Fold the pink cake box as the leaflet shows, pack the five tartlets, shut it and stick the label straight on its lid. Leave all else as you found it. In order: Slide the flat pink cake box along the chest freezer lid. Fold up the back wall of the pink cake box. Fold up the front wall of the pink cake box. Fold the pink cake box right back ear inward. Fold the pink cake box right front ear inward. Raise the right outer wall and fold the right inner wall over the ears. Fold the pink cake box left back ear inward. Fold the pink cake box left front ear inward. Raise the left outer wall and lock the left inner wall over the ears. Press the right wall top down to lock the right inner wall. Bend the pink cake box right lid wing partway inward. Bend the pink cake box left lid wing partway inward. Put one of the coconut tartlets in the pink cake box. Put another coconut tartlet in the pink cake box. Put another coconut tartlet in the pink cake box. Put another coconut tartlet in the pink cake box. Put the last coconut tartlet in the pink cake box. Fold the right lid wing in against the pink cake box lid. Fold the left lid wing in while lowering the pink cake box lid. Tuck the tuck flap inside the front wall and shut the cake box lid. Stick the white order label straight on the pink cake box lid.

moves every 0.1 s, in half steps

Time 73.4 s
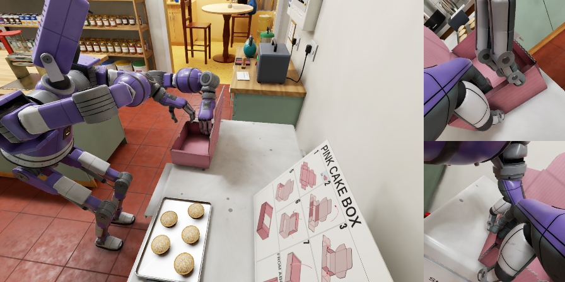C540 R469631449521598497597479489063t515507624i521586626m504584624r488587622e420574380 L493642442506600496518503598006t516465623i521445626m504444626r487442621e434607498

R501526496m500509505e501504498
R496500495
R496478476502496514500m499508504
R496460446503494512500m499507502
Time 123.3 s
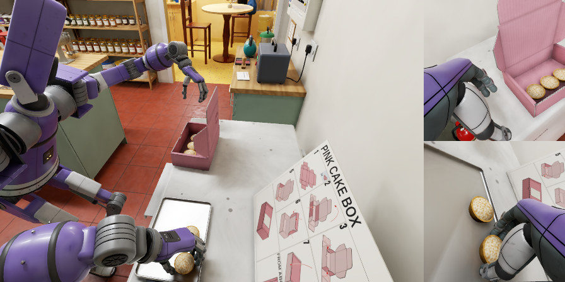C540 R483643304514597482580500560047t515515624i521576625m504577626r487572621e387597281 L478613466487594469408500539063t515493625i521414625m504414625r487414622e398597513

R500464500r500499500e504480501
R499428504t499505500i500497500m500497499r500498500e504468501
R494408528502496501500e505462504
R486414555504492505500
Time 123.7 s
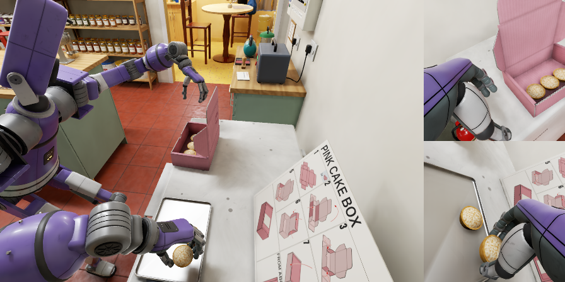C540 R482632306514597482579500561045t515516625i521575625m503577625r487570621e387592281 L478613466487594469408500539063t515493625i521414625m504414625r487414622e398598513

R477440588505488506500
R468478610507484508500
R466492623507482508500
R465496624508484509500e528490519
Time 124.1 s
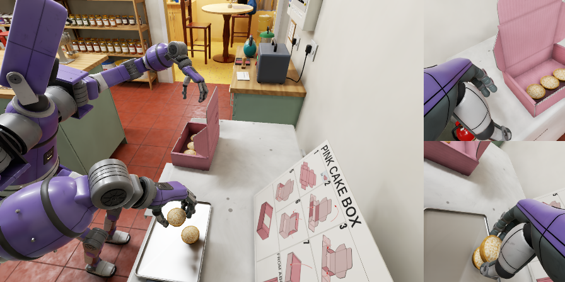C540 R476624328511599488572501569044t515516625i521575625m503577625r487570621e391589284 L478613466487594469408500539063t515493625i521414625m504414625r487414622e398598513

R465496624508484509500e528484522
R465494624508482509500
R465494627508482509500
R465496627508482509500
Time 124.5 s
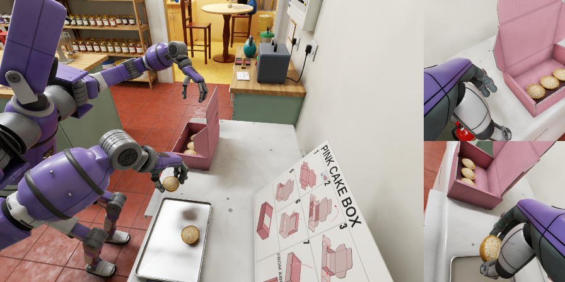C540 R469623355505600494563501578044t515517625i521575625m503576625r487570621e398587289 L478613466487594469408500539063t515493625i521414625m504414625r487414622e398597513

R472496625508482506500e547492547 Le499500502
R480496624506480505500t500505499i500497500m501497500r500499500e551492555
R508498620502474497500e563492576
R541500617499468489500 Le501506498
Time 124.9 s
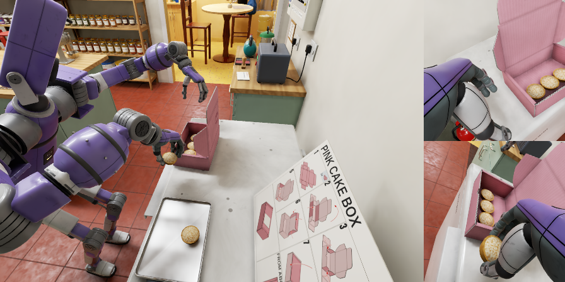C540 R464622378502600498553500585043t515517625i521574625m504576626r487569621e409585302 L478613466487594469408500539063t515493625i521414625m504414625r487414622e398597513

R568504608493466482500
R579506601493464480500
R575502586493468480500
R563504569493474482500
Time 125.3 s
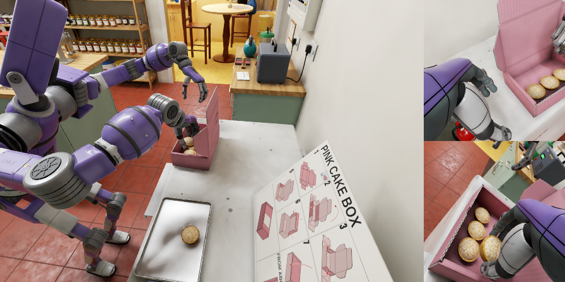C540 R480623402516599496527500596042t515517624i521574626m504576626r487569621e422587325 L478613466487594469408500539063t515493625i521414625m504414625r487414622e398598513

R539502541497484488500
hold
R504498495500500497500
hold
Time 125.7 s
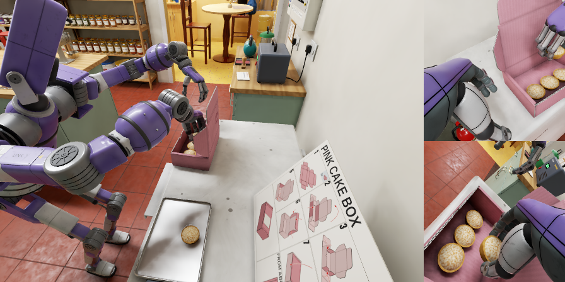C540 R485623408521598496520500598042t515518624i521574626m504576626r487569621e424588332 L478613466487594469408500539063t515493625i521414625m504414625r487414622e398598513

R503504500e500494500
R511528499t501504500e500510500
R519552495e505526506
R526566492e502536507
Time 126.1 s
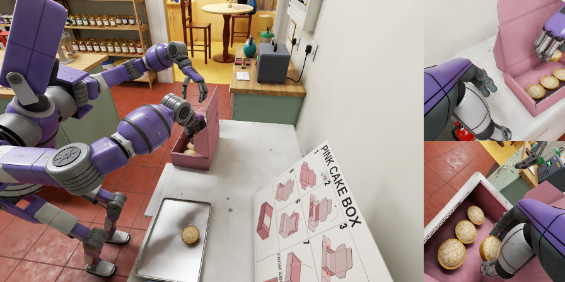C540 R487626407522597495520500598042t515518624i521574626m504576626r487569621e424590333 L478613466487594469408500539063t515493625i521414625m504414625r487414622e398598513

R526566492
R516558495
R507546498
R501530498
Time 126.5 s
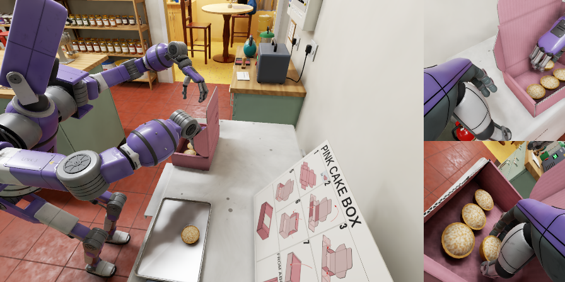C540 R491640406522597495520500598042t515518625i521574626m504576626r487569621e425597334 L478613466487594469408500539063t515493625i521414625m504414625r487414622e398598513

R500520500
R500510500
hold
hold
Rt500503500
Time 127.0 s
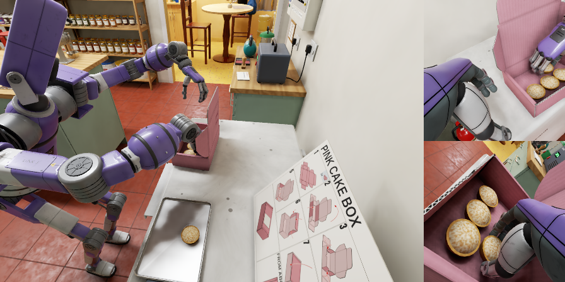C540 R491643406522597495520500598042t515518625i521574626m504575626r487569621e425598334 L478613466487594469408500539063t515493625i521414625m504414625r487414622e398598513

Rt500501500i500499500m500499500
Rt500499500i500501500m500501500r500501500
Rt500499500i500502500m500502500r500502500
Rt500498500i500503500m500503500r500503500
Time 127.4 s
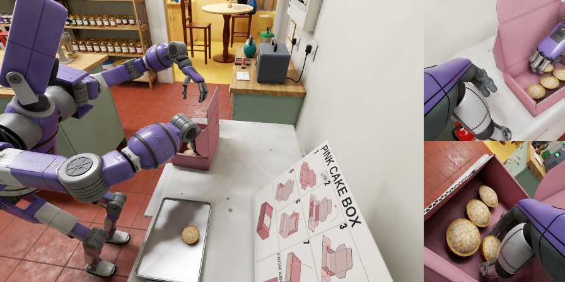C540 R491643406522597495520500598044t515516625i521575626m504577626r487570621e425598334 L478613466487594469408500539063t515493625i521414625m504414625r487414622e398598513

Rt500497500i500503500m500503500r500503500
Rt500495500i500506500m500505500r500507500
Rt500493500i500509500m500507500r500513500
Rr500512500
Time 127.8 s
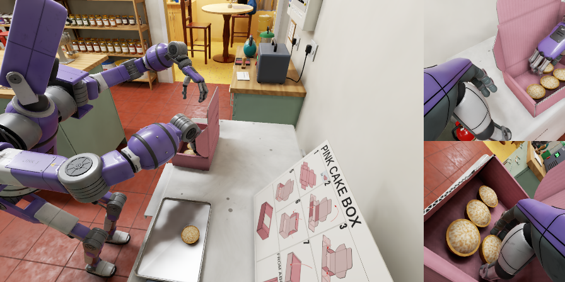C540 R491643406522597495520500598055t515512625i521581626m504582626r487578622e425598334 L478613466487594469408500539063t515493625i521414625m504414625r487414622e398598513

hold
hold
hold
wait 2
R500494500
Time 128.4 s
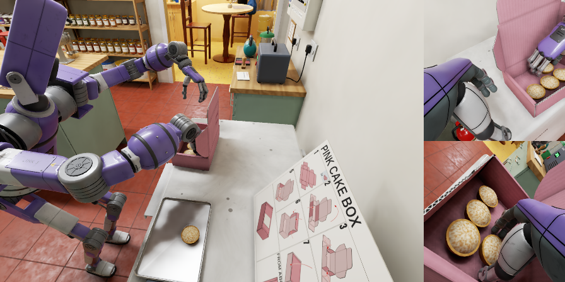C540 R491643406522597495520500598062t515508625i521585626m504585626r487585621e425598334 L478613466487594469408500539063t515493625i521414625m504414625r487414622e398598513

R497468500
R490438503
R470418507e495450484
R448410505502502501500e488442466
